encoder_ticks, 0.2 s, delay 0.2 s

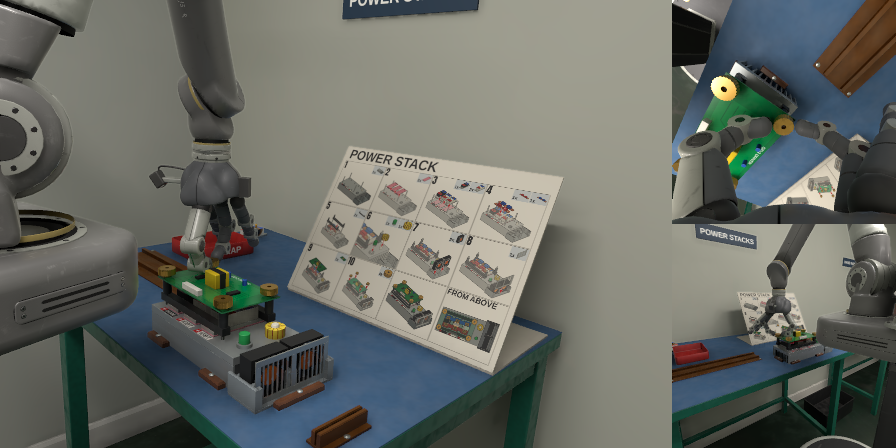R joints 28 15 37 139 -27 35 -5, 403 45 101, 0 0 -100, 94 35 0, 28, tips 0 -27 158, 30 124 157, 0 24 160, -30 125 157. Torso joints 748. Base. Camera -232 -564 391, 84 49 -24, 52 -85 6
2365,2221,2474,3628,1738,2447,1992,28,0,-27,158,30,124,157,0,24,160,-30,125,157,748,0,0,2048

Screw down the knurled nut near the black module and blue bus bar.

2457,2245,2576,3628,1665,2462,1521,20,0,-22,158,30,124,157,0,19,160,-30,125,157,748,0,0,2048
